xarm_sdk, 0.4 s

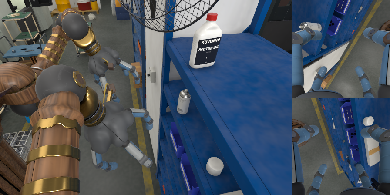R 502 -75 299, 39 13 -91, 51 -85 10, 140, tips 0 -84 179, 76 0 179, 0 76 179, -76 0 179. L 488 236 297, 45 0 -89, -31 -94 -15, 139, tips 0 83 179, 75 0 179, 0 -75 179, -75 0 179. Camera 506 -382 746, 11 75 -65, 99 -15 -1
right.set_servo_cartesian([502.3, -75.1, 298.6, 173.8, -23.6, 33.6])
right.set_gripper_position(607)
right.move_thumb(0.0, -83.7, 179.3)
right.move_index(75.6, 0.0, 179.2)
right.move_middle(0.0, 75.6, 179.2)
right.move_ring(-75.6, 0.0, 179.2)
left.set_servo_cartesian([487.5, 236.4, 296.5, -170.4, -25.0, -22.5])
left.set_gripper_position(604)
left.move_thumb(0.0, 83.3, 179.2)
left.move_index(74.8, 0.0, 179.0)
left.move_middle(0.0, -75.2, 179.1)
left.move_ring(-75.0, 0.0, 179.0)

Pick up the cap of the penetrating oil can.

right.set_servo_cartesian([555.8, -66.5, 260.4, 164.4, -31.6, 39.8])
right.set_gripper_position(516)
right.move_thumb(0.0, -68.8, 179.3)
right.move_index(68.3, 0.0, 179.2)
right.move_middle(0.0, 68.2, 179.2)
right.move_ring(-68.3, 0.0, 179.2)
left.set_servo_cartesian([583.1, 233.4, 271.2, -161.0, -35.4, -31.8])
left.set_gripper_position(513)
left.move_thumb(0.0, 68.4, 179.2)
left.move_index(68.2, 0.0, 179.0)
left.move_middle(0.0, -67.9, 179.1)
left.move_ring(-67.7, 0.0, 179.0)
